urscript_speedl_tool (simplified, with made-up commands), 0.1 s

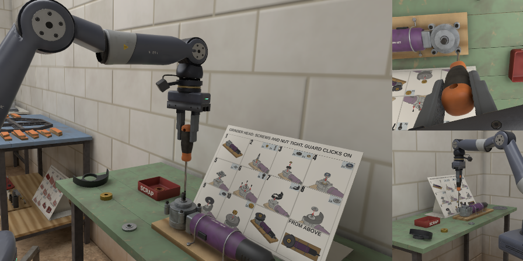R -16 156 791, 1 100 0, -82 1 57, 31. Camera 411, 1 17 98, 100 -6 0

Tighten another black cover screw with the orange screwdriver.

speedl(in_tool([-0.003, -0.007, 0.000, -0.01, 0.03, -2.23]), a=5)
rq_move(255)
